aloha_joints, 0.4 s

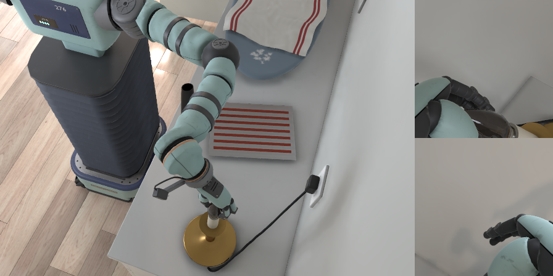R joints -39 116 69 144 -150 33 -2, 370 -115 461, 29 96 -3, 94 -29 -19, 81, tips 13 -10 103, 18 89 104, 3 90 105. L joints 77 89 -61 77 102 -118 123, 488 588 298, 0 -1 -100, -17 -99 1, 25, tips 12 -21 104, 21 -58 106, 5 -58 105. Torso joints 302. Camera 766 620 1145, -46 -10 -88, -28 96 4
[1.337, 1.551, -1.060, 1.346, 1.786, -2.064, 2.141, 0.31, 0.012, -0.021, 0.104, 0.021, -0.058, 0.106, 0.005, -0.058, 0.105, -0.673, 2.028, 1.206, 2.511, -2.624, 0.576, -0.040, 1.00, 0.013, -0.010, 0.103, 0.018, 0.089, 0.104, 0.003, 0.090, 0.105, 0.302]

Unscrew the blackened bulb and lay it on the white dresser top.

[1.455, 1.431, -1.168, 1.173, 1.949, -2.370, 2.566, 0.12, 0.014, -0.033, 0.101, 0.019, -0.049, 0.104, 0.005, -0.052, 0.103, -0.672, 2.026, 1.207, 2.513, -2.623, 0.576, -0.042, 1.00, 0.013, -0.010, 0.103, 0.018, 0.089, 0.104, 0.003, 0.090, 0.105, 0.302]
